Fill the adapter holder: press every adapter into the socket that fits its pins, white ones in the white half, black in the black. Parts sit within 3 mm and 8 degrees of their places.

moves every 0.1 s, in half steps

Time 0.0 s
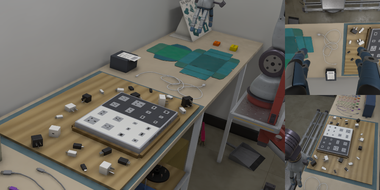C526 R586605669500600500452500412126t518426647i518574647m482574647r482426647e662514621

hold
B500503500
B500510500
B500521500
B500531500
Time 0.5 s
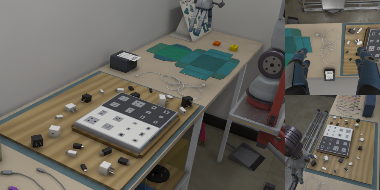C526 R584605664500600500452500412126t518426647i518574647m482574647r482426647e660514617

B500541500
B500549500
B500556500
B500561500
B500565500
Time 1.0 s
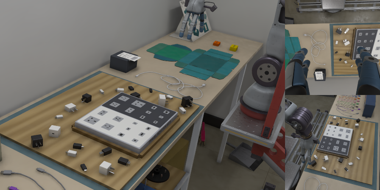C526 R570605639500600500452500412126t518426647i518574647m482574647r482426647e647514593

B500568500
B500569500
B500568500
B500565500
B500561500
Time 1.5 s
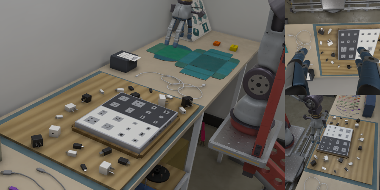C526 R552605607500600500452500412126t518426647i518574647m482574647r482426647e629514561

B500555500
B500548500
B500540500
B500531500
B500521500
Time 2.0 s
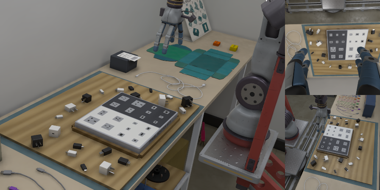C526 R541605587500600500452500412126t518426647i518574647m482574647r482426647e618514540

B500511500
hold
hold
hold
hold
R500500502
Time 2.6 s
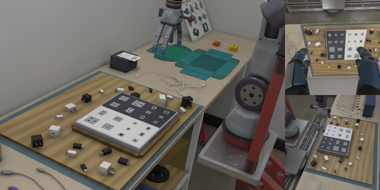C526 R541605586500600500452500412126t518426647i518574647m482574647r482426647e616514538

R502502508497496495500t500501500i500499500m500499500r500501500
R505504519493492487500t500506502i500491503m500491503r500509503
R507508537490484476500t500501500i500499500m500499500r500501500
R509510555486476466500t500503499i500497499m500497499r500503499
R512516575482466453500t500505499i500497498m500497498r500503498
